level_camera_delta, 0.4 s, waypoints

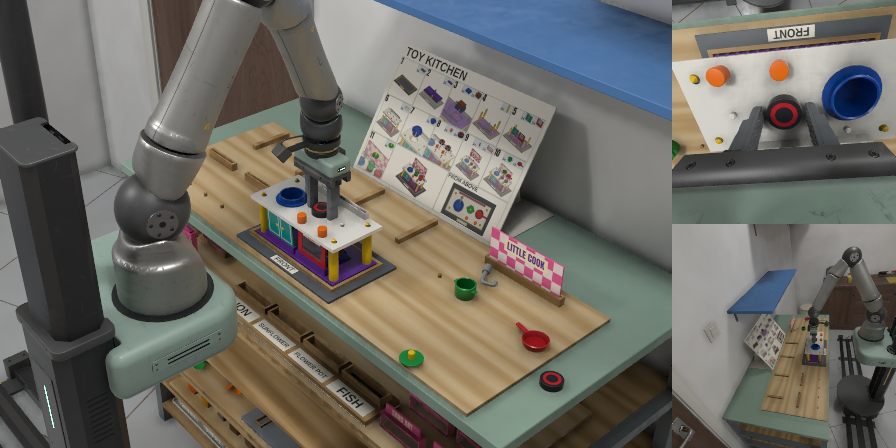R -28 973 1544, 0 100 0, -64 0 77, 49. Base. Camera 1094, 0 55 84, 100 0 0

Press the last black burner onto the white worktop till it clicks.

R523471478500507500508 B500500500
